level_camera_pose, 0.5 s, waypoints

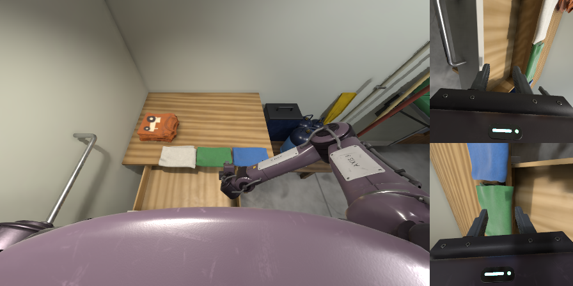R 65 721 292, 1 72 70, 0 70 -72, 50. L -104 755 71, 0 59 81, 1 -81 59, 42. Base. Head 0 58. Camera 1235, 0 85 53, 100 0 0
R516680323501572570500570428050 L474689268500559581501419559042 B500500500 E500500

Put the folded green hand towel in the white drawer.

R516682323501569572500572431050 L478685291501559581500419559042
